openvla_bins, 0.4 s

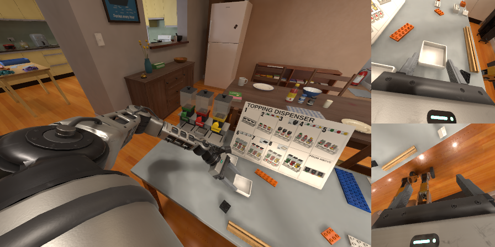R 347 318 113, 0 79 61, 71 43 -56, 110. L 219 246 539, 73 69 -1, -51 53 -68, 69. Base. Head 45 38. Camera 580, 0 -79 -61

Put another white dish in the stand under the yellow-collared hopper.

128 128 128 128 128 128 255 135 86 128 128 87 95 137 128 128 128 128 128
